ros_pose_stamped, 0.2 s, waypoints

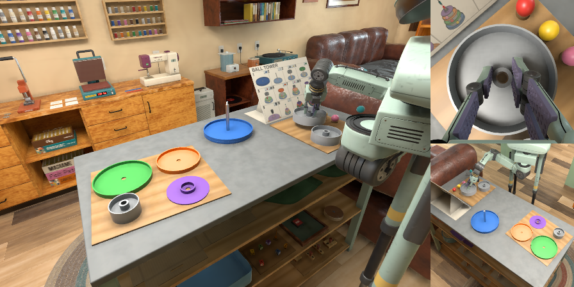R 516 -457 83, 22 -44 -87, -90 -44 0, 26. Base. Camera 203 660 521, 56 -68 -48, -79 -61 -6
pose: {position: {x: 0.5161, y: -0.4566, z: 0.0827}, orientation: {x: 0.822, y: -0.510, z: 0.216, w: 0.134}}
gripper: {position: 0.0263}
base: {forward: 0.0000, left: 0.0000, turn_left: 0.000}

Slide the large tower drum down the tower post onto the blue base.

pose: {position: {x: 0.5478, y: -0.4322, z: 0.1027}, orientation: {x: 0.835, y: -0.488, z: 0.219, w: 0.128}}
gripper: {position: 0.0000}
base: {forward: -0.0005, left: 0.0001, turn_left: 0.000}
